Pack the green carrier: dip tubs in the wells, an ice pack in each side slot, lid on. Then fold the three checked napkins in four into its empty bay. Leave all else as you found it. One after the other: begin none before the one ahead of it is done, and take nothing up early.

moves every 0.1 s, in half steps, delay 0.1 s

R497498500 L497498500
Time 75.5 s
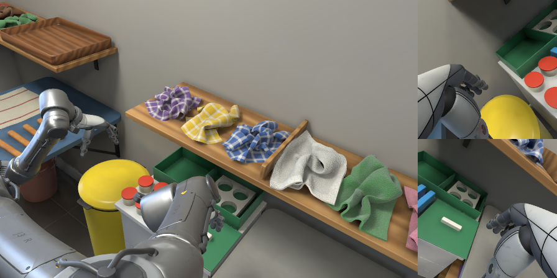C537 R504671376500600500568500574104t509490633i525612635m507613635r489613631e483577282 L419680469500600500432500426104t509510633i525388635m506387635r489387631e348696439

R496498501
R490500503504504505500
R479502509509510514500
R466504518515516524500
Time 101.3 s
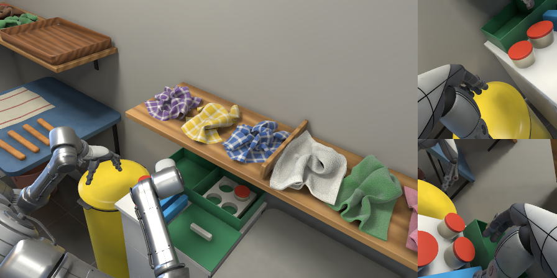C537 R474700453509595531473473592060t512513634i525589635m507589635r489544571e495686333 L419713469500600500432500426104t509510633i525388635m506387635r489387631e348728439

R427498552492500506500
R428500551492500506500
R440508544494500505500
R453518534
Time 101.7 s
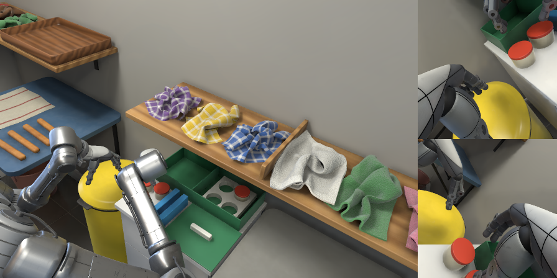C537 R460701463505597525474477594060t512513634i525589635m507589635r489544571e492690351 L419713469500600500432500426104t509510633i525388635m506387635r489387631e348728439

R473522517498498501500
R491520505
R499512498
hold
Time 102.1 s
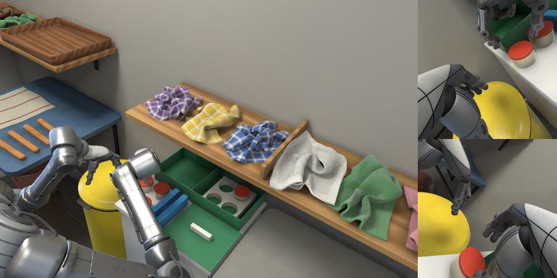C537 R457705466504597524473478594060t512513634i525589635m507589635r489544571e489693353 L419713469500600500432500426104t509510633i525388635m506387635r489387631e348728439

hold
hold
R500502500t500497500i500503500m500503500
R500506500t499496500i500504500m500504500
R497514500m500504500
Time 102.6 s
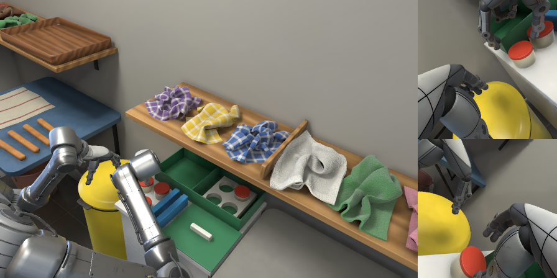C537 R457706466504597524473478594066t512510634i525592635m507592635r489544571e489693353 L419713469500600500432500426104t509510633i525388635m506387635r489387631e348728439

R496522498
R499526498
R499524498
R497522500
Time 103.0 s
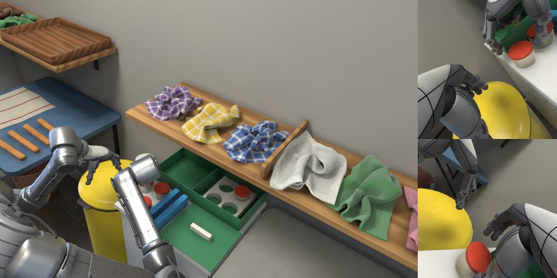C537 R457711465504597524473478594068t512509634i525593635m507593635r489544571e487696351 L419713469500600500432500426104t509510633i525388635m506387635r489387631e348728439

R497520500
R497514500
R497506500
hold
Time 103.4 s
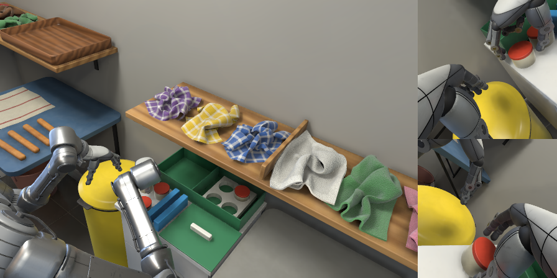C537 R457715465504597524473478594068t512509634i525593635m507593635r489544571e486697350 L419713469500600500432500426104t509510633i525388635m506387635r489387631e348728439

hold
Rt500501500i500498500m500498500
Rt501504500i500495500m500495500
Rm500495500
Ri500495500m500495500
Rt501503500i500495500m500495500
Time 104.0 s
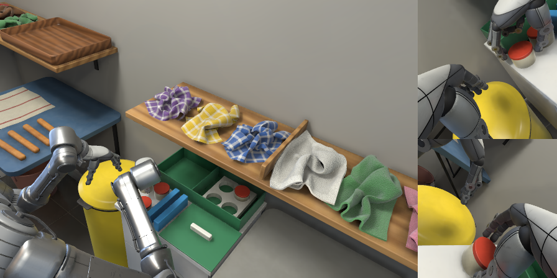C537 R457715466504597524473478594059t512513634i525587635m507588635r489544571e486697350 L419713469500600500432500426104t509510633i525388635m506387635r489387631e348728439

Rt501504500i500495500m500495500
Ri500495500m500495500
Rt500499500i500495500m500500499
Rt500504500i500499500m500499500
Rt501510499i500499500m500497499r500500498
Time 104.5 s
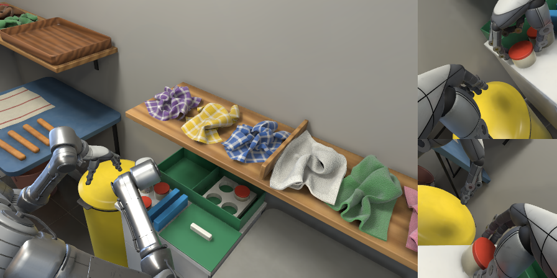C537 R457715466504597524473478594054t512513634i525582636m507584635r489544571e486697350 L419713469500600500432500426104t509510633i525388635m506387635r489387631e348728439

Rt501514498i500497499m500494499r500500497
Rt501512498i499495499r500500497
Rt501512499i499492499m500492499r500500497
Rt500511499r500500497
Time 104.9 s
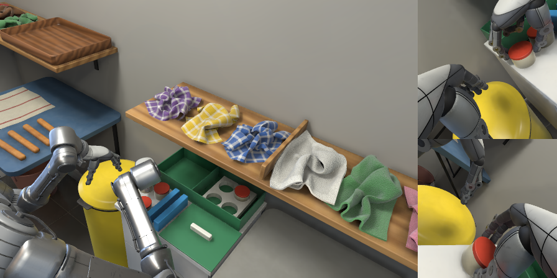C537 R457715466504597524473478594051t513516634i525582635m507583635r489544568e486697350 L419713469500600500432500426104t509510633i525388635m506387635r489387631e348728439

Rt500512499r500500497
Rt501513498i500495499r500500497
R500488500t501513498r500501497
R499472498t501513498r500501497e502494509
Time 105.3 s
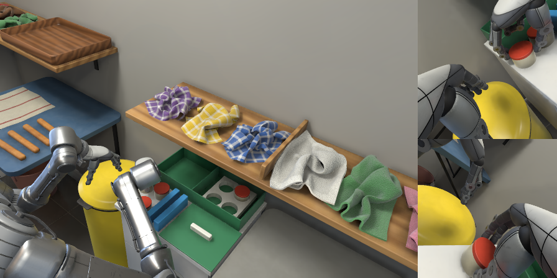C537 R457714466504597524473478594050t513516634i526581635m507583636r489544564e487697350 L419713469500600500432500426104t509510633i525388635m506387635r489387631e348728439

R499446498t501513499e511482517
R500428497t501513499r500501498e522468518
R517430486503502497500t501512499e528462500
R534444472506500495500t501513498r500501499e527468470
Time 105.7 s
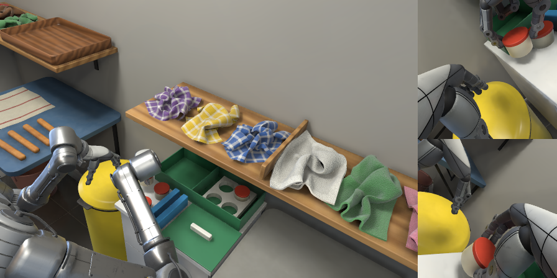C537 R460700464506596526474476594050t513516634i526581635m507583636r489545561e490692352 L419713469500600500432500426104t509510633i525388635m506387635r489387631e348728439

R550468457509500492500t501513498m500494498r500501499e522478441
R559488449511500494500t501513498
R563496448512500493500t501512499
R565498450511500491500t501512499
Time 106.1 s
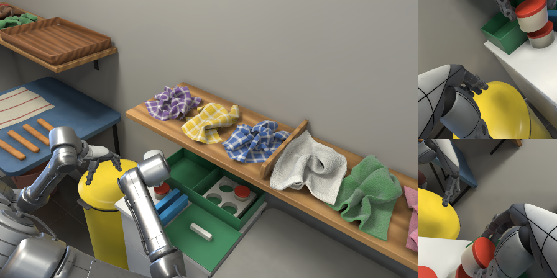C537 R471697455510594533472471592050t513516634i526582635m507583635r489546560e494688337 L419713469500600500432500426104t509510633i525388635m506387635r489387631e348728439

R563498448511500491500t501512499
R562498449511500491500t501513499
R562498449511500491500t501513499
R565496450511500491500t501513499
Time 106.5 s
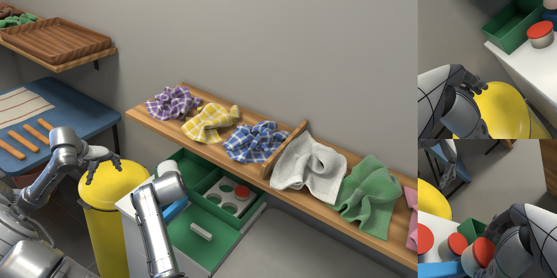C537 R485697444516590540470465589050t513516634i526581635m507583635r489546560e494683318 L419713469500600500432500426104t509510633i525388635m506387635r489387631e348728439

R565496450511500491500t501513499
R564498458511500491500t501513499
R565498485509500492500t501513498
R570498516506502495500t501513498
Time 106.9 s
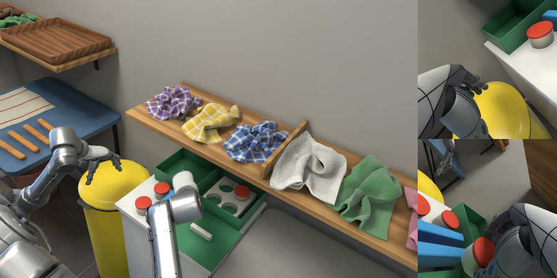C537 R500697437521586547467460586050t513516634i526581635m507583635r489546560e493675306 L419712469500600500432500426104t509510633i525388635m506387635r489387631e348728439

R567498538503502497500t501513498
R562498550503500497500t501513499
R560498554t501513499
R557500554t501513499
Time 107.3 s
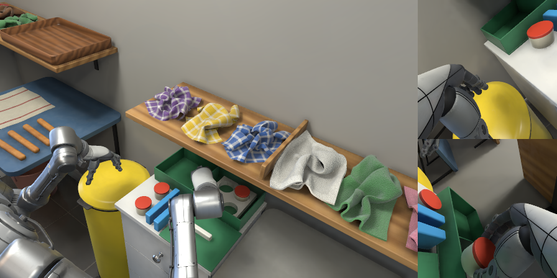C537 R514697446522584549467459585050t513516634i526581635m507583635r489546560e498672315 L419713469500600500432500426104t509510633i525388635m506387635r489387631e348728439

R554504557t501513498e516502570
R549510560496502501500t501513498
R546518563493502504500t501513498
R542522561491500505500t501513499
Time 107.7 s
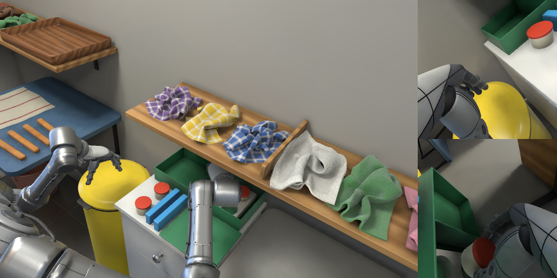C537 R526700459521586547468460586050t513516634i526581635m507583635r489546560e502671330 L419713469500600500432500426104t509510633i525388635m506387635r489387631e348728439

R531528547486500509500t501513499
R519526533483500511500t501513499
R508518519485500510500t501513499
R500510510489500506500t501513498
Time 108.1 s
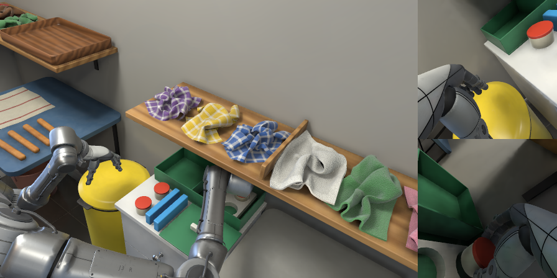C537 R531706466514591538470467590050t513516634i526581635m507583635r489546560e503669343 L419713469500600500432500426104t509510633i525388635m506387635r489387631e348728439

hold
hold
hold
R502498499
R503500497498500501500
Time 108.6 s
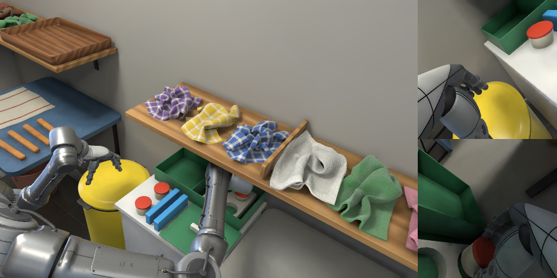C537 R531707466513592536471469590050t513516634i526581635m507583635r489546560e503669344 L419713469500600500432500426104t509510633i525388635m506387635r489387631e348728439

R502504499494500505500
R501508502489500506500
R501510504488500507500
R501508504489500506500
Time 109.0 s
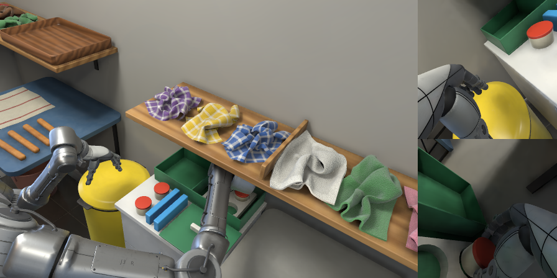C537 R532709466509594532472472592050t513516634i526581635m507583635r489546560e503668348 L419713469500600500432500426104t509510633i525388635m506387635r489387631e348728439

R501508504491500508500
R500508503492502506500
R497506503
R498502501496500501500
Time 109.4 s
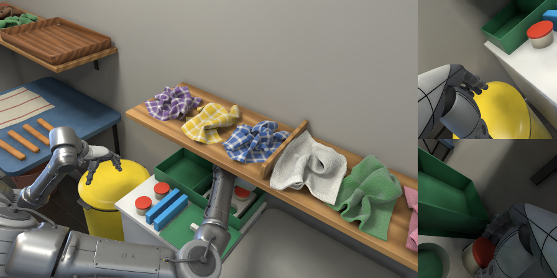C537 R533711467505597525474477594050t513516634i526581635m507583635r489546560e503667352 L419713469500600500432500426104t509510633i525388635m506387635r489387631e348728439

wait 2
R497498500
hold
Rt501509499i499496500m500495499
Rt500503500i500499500m500498500
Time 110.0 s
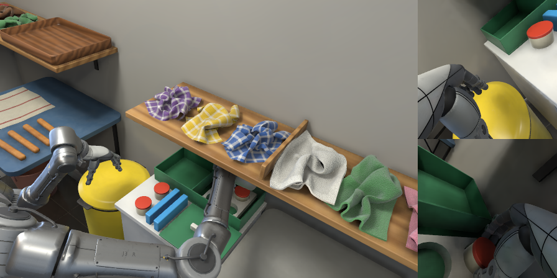C537 R533712467504597524474478594050t513516634i526581635m507583635r489546560e503667353 L419713469500600500432500426104t509510633i525388635m506387635r489387631e348728439

Rt500499500i500501500m500501500
hold
Ri500501500m500501500
Rt500499500i500501500m500501500
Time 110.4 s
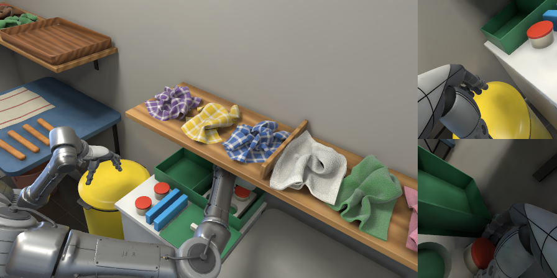C537 R533712467504597524474478594053t513514634i526583635m507584635r489546560e503667353 L419713469500600500432500426104t509510633i525388635m506387635r489387631e348728439

Rt500497500i500503500m500503500
Rt499496500i500504500m500503500
Rt500498500
Rt500501500i500502500m500502500r500498504
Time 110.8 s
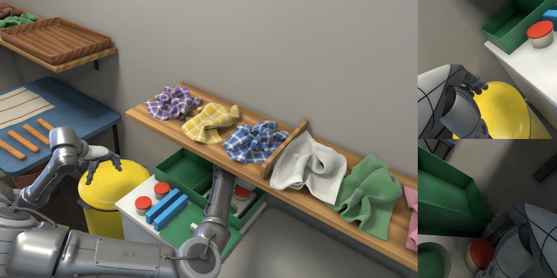C537 R533712467504597524474478594060t512511634i526587635m507587635r489546560e503667353 L419713469500600500432500426104t509510633i525388635m506387635r489387631e348728439

Rr500497507
Ri500501500r500497507
Rt500501500r500499506
Rr500500504
